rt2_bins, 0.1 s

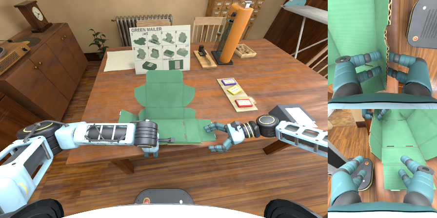R 364 -213 40, -1 87 -50, 100 1 0, 78, tips 19 -47 131, 19 47 131, -19 47 131, -19 -47 131. L 344 51 22, 26 0 -97, -97 1 -26, 0, tips 19 7 110, 19 -9 110, -19 -8 109, -19 8 110. Base. Head 0 52. Camera 128 -1 559, 62 0 -79, 0 -100 0

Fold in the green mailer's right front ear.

0 128 129 128 128 126 126 76 128 128 128 128 128 128 128 128 128 128 128 128 129 127 128 127 135 127 255 128 126 124 128 131 123 128 131 123 128 124 123 128 128 128 128 128
